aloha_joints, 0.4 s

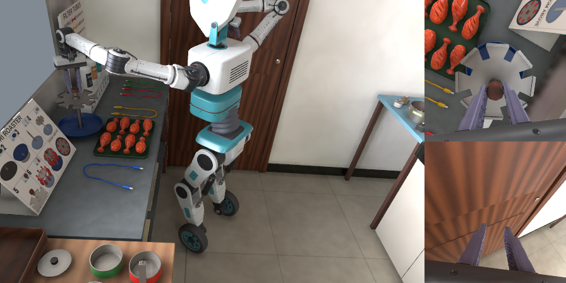R joints 25 138 14 139 -67 108 -58, 219 -446 1198, 5 -70 -71, -100 -6 0, 36. L joints 118 53 -118 59 -73 95 163, 531 482 1047, 0 0 -100, 34 94 0, 32. Torso joints 362. Base. Camera -715 1309 1793, 41 -71 -58, -83 -55 10
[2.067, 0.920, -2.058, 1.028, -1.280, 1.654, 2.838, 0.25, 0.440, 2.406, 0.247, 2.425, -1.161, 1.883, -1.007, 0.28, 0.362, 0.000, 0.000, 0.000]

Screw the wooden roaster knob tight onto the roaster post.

[2.056, 0.926, -2.033, 1.031, -1.296, 1.663, 2.542, 0.00, 0.440, 2.407, 0.247, 2.424, -1.161, 1.884, -1.007, 0.28, 0.362, 0.000, 0.000, 0.000]
